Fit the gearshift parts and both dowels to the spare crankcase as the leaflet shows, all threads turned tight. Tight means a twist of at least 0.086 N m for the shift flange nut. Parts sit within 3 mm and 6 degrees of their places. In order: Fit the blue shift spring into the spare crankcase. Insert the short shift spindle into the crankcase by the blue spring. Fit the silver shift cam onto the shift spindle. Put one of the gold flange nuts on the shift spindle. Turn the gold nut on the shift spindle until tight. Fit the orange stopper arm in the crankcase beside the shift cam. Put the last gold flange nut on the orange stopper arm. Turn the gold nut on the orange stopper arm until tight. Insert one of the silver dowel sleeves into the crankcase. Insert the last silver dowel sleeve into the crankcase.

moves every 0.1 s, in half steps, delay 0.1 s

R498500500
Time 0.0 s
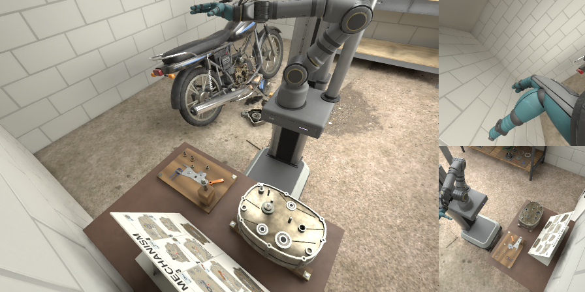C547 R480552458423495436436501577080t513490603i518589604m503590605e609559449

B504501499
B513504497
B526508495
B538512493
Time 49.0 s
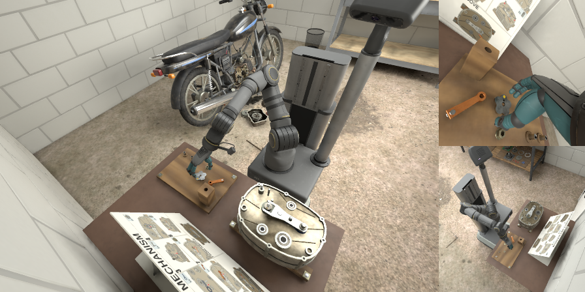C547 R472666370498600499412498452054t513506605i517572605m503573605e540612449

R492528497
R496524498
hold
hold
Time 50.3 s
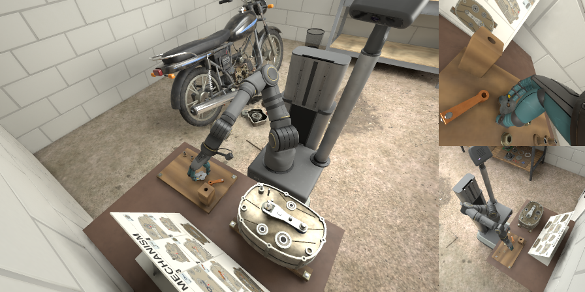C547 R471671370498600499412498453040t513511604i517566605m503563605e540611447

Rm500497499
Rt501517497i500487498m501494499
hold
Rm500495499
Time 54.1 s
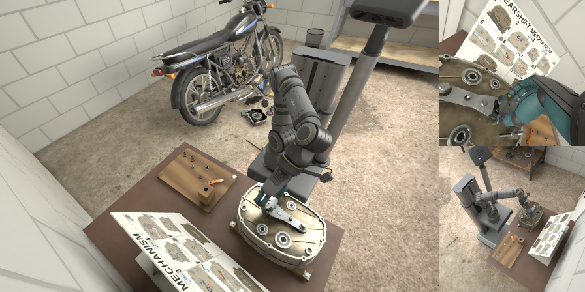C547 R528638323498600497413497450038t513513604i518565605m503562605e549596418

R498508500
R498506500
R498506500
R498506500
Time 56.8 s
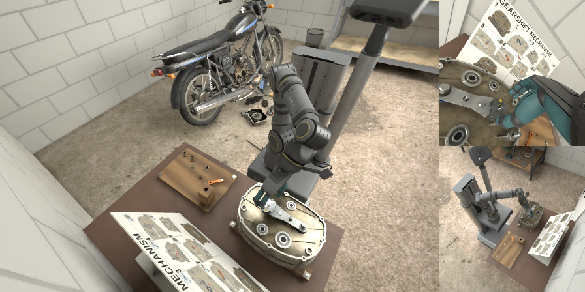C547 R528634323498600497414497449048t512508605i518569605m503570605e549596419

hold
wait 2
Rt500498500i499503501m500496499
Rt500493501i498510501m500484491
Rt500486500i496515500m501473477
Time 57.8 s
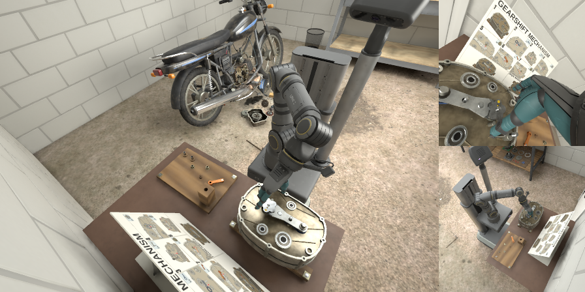C547 R529633323498600497414497449059t512490603i513588604m505537566e549596419

Rm500500496
R494498503t501502501i500497501m500500498
R479494520496500501500t501508501i500492501e483508524
R462488543491502505500t500511501i500488501e471518555
R440490575478504511500t500511500i500488500
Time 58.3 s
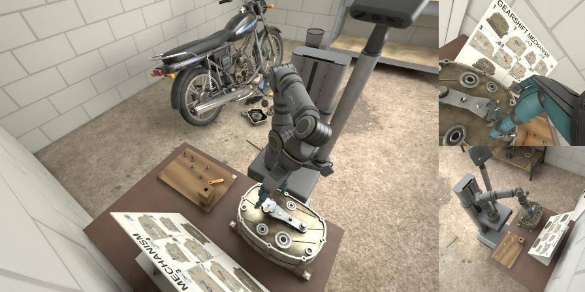C547 R528633324498600496414496449057t513491604i513585605m505537562e548596420

R423498597469506520500t500509501i500489500
R413510610471506524500t500506499i500488500
R411522611479508525500t500504498i500488500e500580625
R411532608493508521500t500507499i500489500e507578602
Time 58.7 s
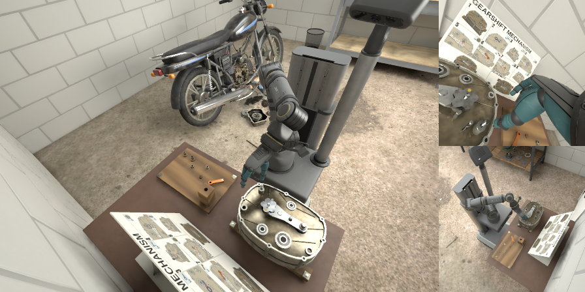C547 R513633342486597479414477454035t513505605i513567605m505537562e544609446

R412540604502510516500t500510500i500495500e514572580
R412546602511510509500t500511500i500496500e522562563
R412552600514510504500t500504500i500499500e524554549
R413558596519510492500t500503500i500493499m500500499e518540535
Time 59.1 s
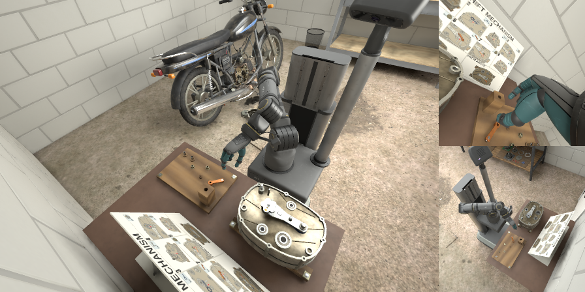C547 R499639359476595479414469458022t513514605i513560605m505537562e546619457

R413564594522510483500i500499500m499500500e505528521
R416572586522508473500t500505500m500500501e493518509
R423576577518506468500t500504500i500498500m500500501e483512504
R447574554513504476500t500510498i501491498m500500498
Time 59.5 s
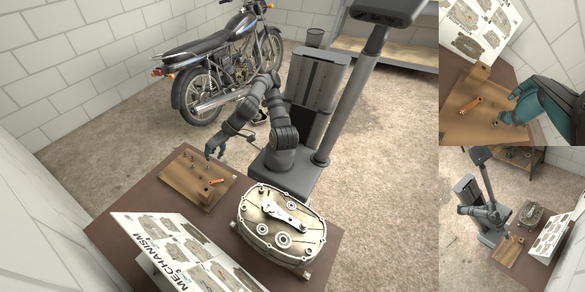C547 R484651376483598492410482460017t513517605i513557605m505536562e547625462

R468562528508502485500t500502500i500499500m500500499
R487538508i499504500
R496516501i499506501m500500501
hold
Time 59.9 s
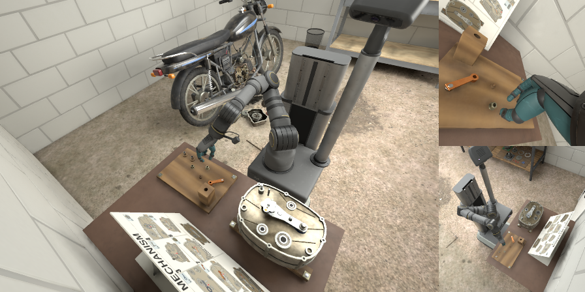C547 R477663384495600498408495461012t513521604i513556605m505536562e546626462

R500500498
hold
R499502496
R501514490
R502528484
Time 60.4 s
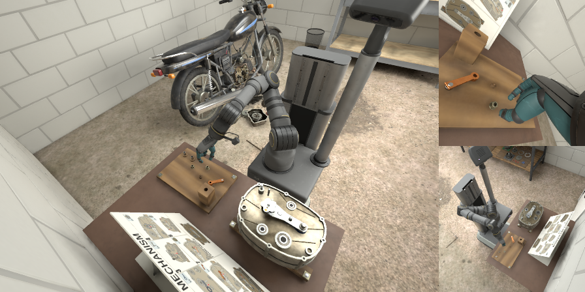C547 R477663384495600498408495461014t513521605i513558605m505536562e546626462

R502534482500502500500e493494495
R500532486t500504500i500497500e492496497
R501528492t500506500i500495500
R499524496i500495500
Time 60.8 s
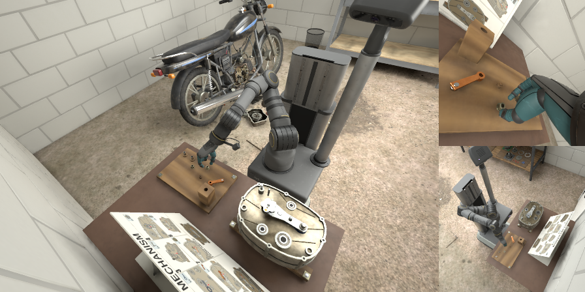C547 R477669381495600498408495462011t513522605i513557605m505536562e544625461

Rt500505500i500495500
Rt500505500i501494500
Rt500505500i501494500
R500500500t500501499i500498499
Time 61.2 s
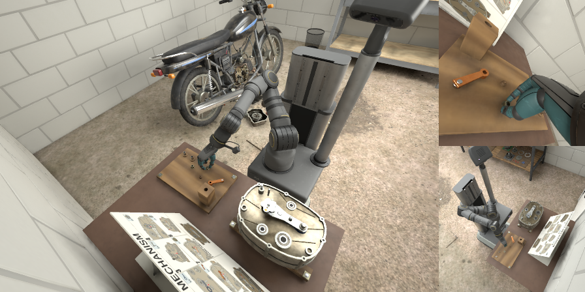C547 R477671381495600498408495462003t513528605i513551606m505536562e544624461

Rt500505498i500495498
Rt501509497i501491497m500500497
Rt501512496i502489496
hold
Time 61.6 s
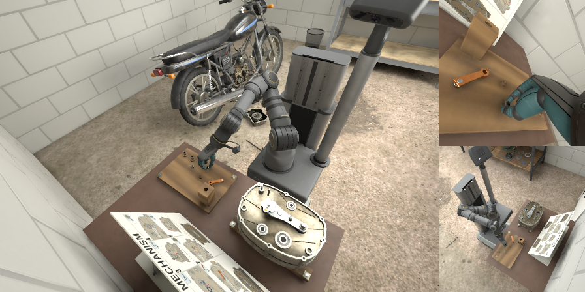C547 R477671381495600498408495462002t513529604i513550605m505537561e544624461

Rm500500497
hold
Rm500500497
hold
R498492498m500500497
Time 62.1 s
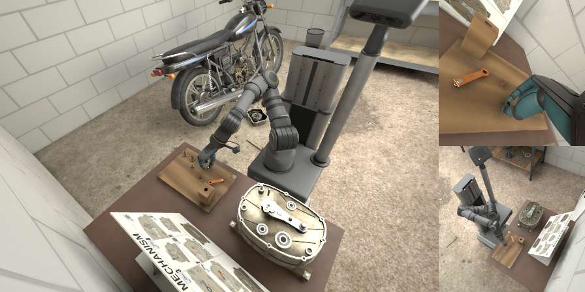C547 R477671381495600498408495462001t513529604i514550605m505537557e544624461

R501482496500498500500
R507466489500488500500
R519452476500474500500m500501498e485518506
R536440456502452498500e467528508
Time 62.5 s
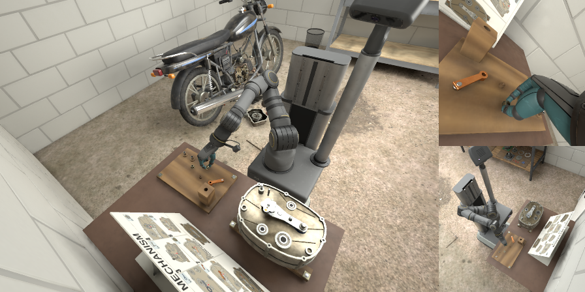C547 R478667380495600498409494458001t513529604i514550605m505537554e544626462

R552436440504432499500e445534501
R559438433504418499500
R557446433502412498500e438518482
R555452436502412496500e435510473
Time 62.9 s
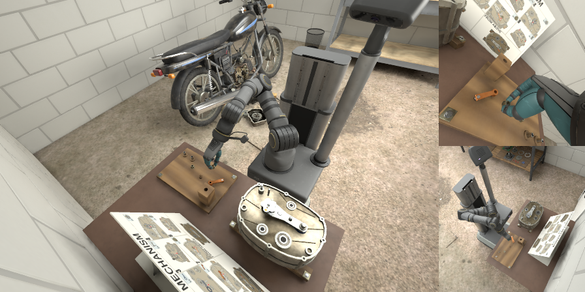C547 R487656370496600498434496425002t513529604i514550605m505538553e533631461

R552458438502412496500e438498464
R550460442502412498500e429502455
R548464442500412498500e421508443
R548466442500410498500e424504436
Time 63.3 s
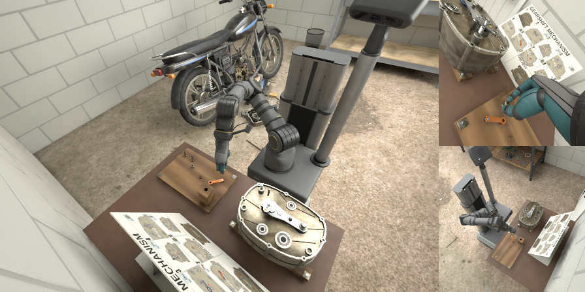C547 R497648359499600499484498401002t513529604i513550605m505538553e521631453

R548468442500410498500e431494425
R550468442500412498500
R550466442498412498500
R552468440499412496500
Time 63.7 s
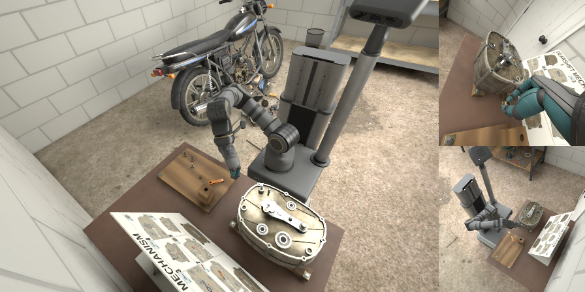C547 R506642349501600499539499408002t513529604i513550605m505538553e509630438

R554468438498412498500e448500374
R559470433498412498500e461498362
R562470427496414498500e477496352
R567474422496420498500e495492350
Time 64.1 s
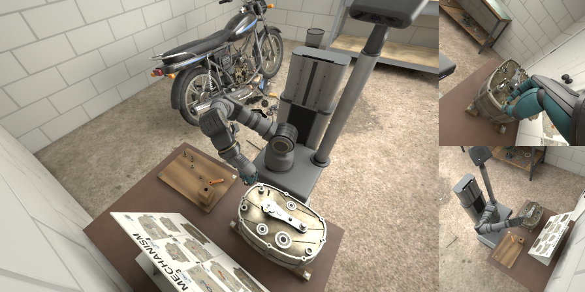C547 R515637339503600499577497437002t513529604i513550605m505538553e502630420

R566480424496430498500
R554498440498450500500
R535514462498468500500e511498445
R516518484e505500480
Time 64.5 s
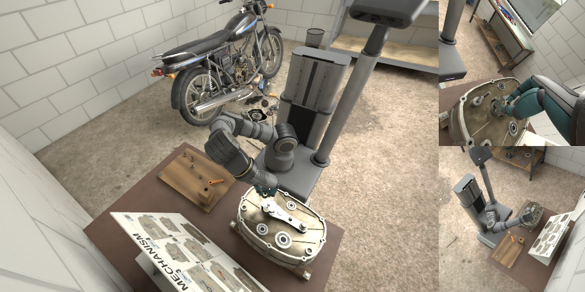C547 R526633325505600499597495477002t513529604i513550605m505538553e502628396

Re501500496
hold
R498498500
hold
